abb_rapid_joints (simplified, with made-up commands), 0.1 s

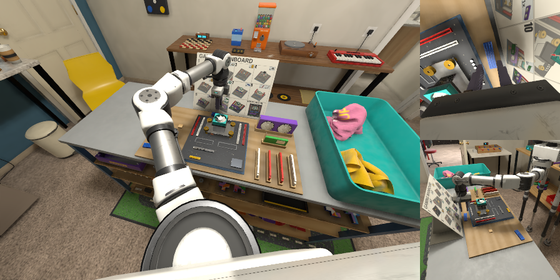R joints -24 100 92 70 80 91 70, 852 -124 910, -1 0 -100, 90 -44 0, 30. Torso joints 582. Base. Camera 246 -9 1369, 63 -7 -77, -11 -99 0
MoveAbsJ [-24.1,99.6,92.4,70.5,79.8,91.0,70.1], v10, fine, tool0;
g_MoveTo 29.8;
Set_torso [582.5];
Set_base [0.0,0.0,0.0];

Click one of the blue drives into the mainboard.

MoveAbsJ [-24.0,97.4,94.1,71.0,81.7,88.5,70.1], v200, fine, tool0;
Set_base [0.1,0.0,0.0];
